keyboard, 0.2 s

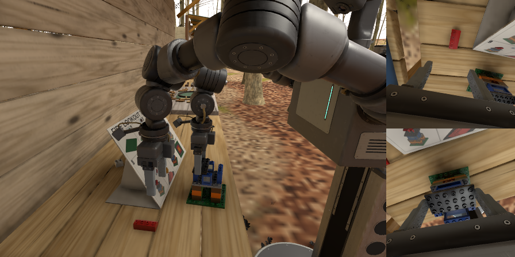R 29 352 633, 0 100 1, 19 -1 98, 95. L -89 314 466, 0 100 0, 18 0 98, 73. Base. Camera 1237, 0 34 94, 100 -1 0

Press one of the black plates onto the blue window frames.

R> d2 f6 w1 x10
